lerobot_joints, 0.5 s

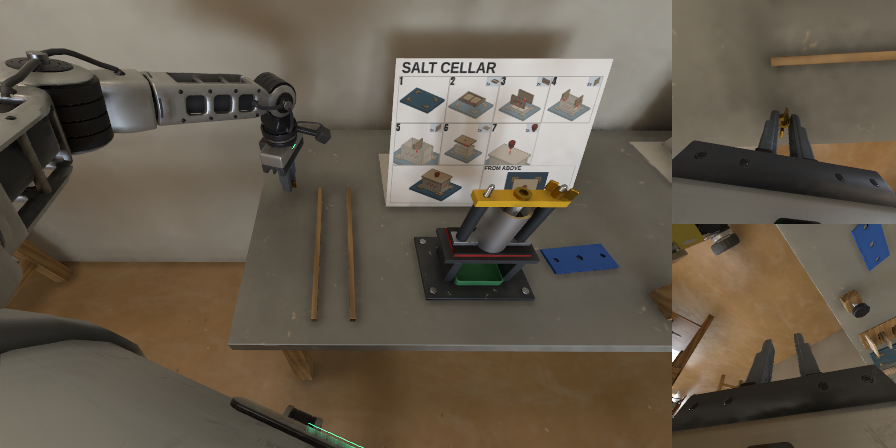R joints 131 65 -116 132 -76 107 -19, 299 -306 283, -5 -34 -94, 99 -15 0, 29. L joints 77 42 -98 69 -93 72 -58, 529 294 41, 0 0 -100, -100 -7 0, 15. Torso joints 441. Base. Head 20 52. Camera 111 26 507, 58 21 -79, 34 -94 0
{"right_j1.pos": 130.9, "right_j2.pos": 65.1, "right_j3.pos": -115.5, "right_j4.pos": 132.2, "right_j5.pos": -76.1, "right_j6.pos": 107.3, "right_j7.pos": -19.3, "right_grip.pos": 26, "left_j1.pos": 77.5, "left_j2.pos": 41.7, "left_j3.pos": -97.6, "left_j4.pos": 68.9, "left_j5.pos": -93.2, "left_j6.pos": 71.7, "left_j7.pos": -57.7, "left_grip.pos": 13, "t1.pos": 441.0, "forward.pos": 0.0, "left.pos": 0.0, "turn_left.pos": 0.0, "pan.pos": 20.0, "tilt.pos": 52.0}

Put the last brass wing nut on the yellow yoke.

{"right_j1.pos": 130.9, "right_j2.pos": 65.1, "right_j3.pos": -115.5, "right_j4.pos": 132.2, "right_j5.pos": -76.2, "right_j6.pos": 107.3, "right_j7.pos": -19.3, "right_grip.pos": 26, "left_j1.pos": 85.6, "left_j2.pos": 38.4, "left_j3.pos": -95.1, "left_j4.pos": 82.6, "left_j5.pos": -92.3, "left_j6.pos": 81.8, "left_j7.pos": -37.0, "left_grip.pos": 0, "t1.pos": 440.9, "forward.pos": 0.0, "left.pos": 0.0, "turn_left.pos": 0.0, "pan.pos": 19.9, "tilt.pos": 51.9}
